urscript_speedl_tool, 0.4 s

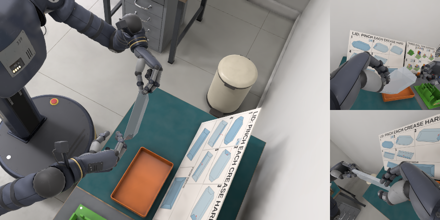R -75 844 370, 15 43 89, 98 4 -18, 15, tips 15 31 124, 23 62 125, 7 62 125, -10 40 66, -21 39 60. L 9 836 527, -22 52 -83, -91 21 36, 0, tips 15 -43 122, 21 -54 125, 7 -53 123, -10 -43 56, -22 -42 51. Base. Camera 1091, 8 87 48, 100 -9 0

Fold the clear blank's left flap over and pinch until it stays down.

speedl(in_tool([0.108, -0.001, 0.050, 0.37, -0.26, 0.04]), a=5) # right
rq_move(214) # right
set_thumb([0.000, 0.000, 0.000]) # right
set_index([0.000, 0.000, 0.000]) # right
set_middle([0.000, 0.000, 0.000]) # right
set_ring([0.000, 0.000, 0.000]) # right
set_little([0.000, 0.000, 0.000]) # right
speedl(in_tool([0.056, -0.006, 0.004, -0.04, -0.61, 0.17]), a=5) # left
rq_move(255) # left
set_thumb([0.000, 0.000, 0.000]) # left
set_index([0.000, 0.000, 0.000]) # left
set_middle([0.000, 0.000, 0.000]) # left
set_ring([0.000, 0.000, 0.000]) # left
set_little([0.000, 0.000, 0.000]) # left
set_base([0.000, 0.000, 0.000])
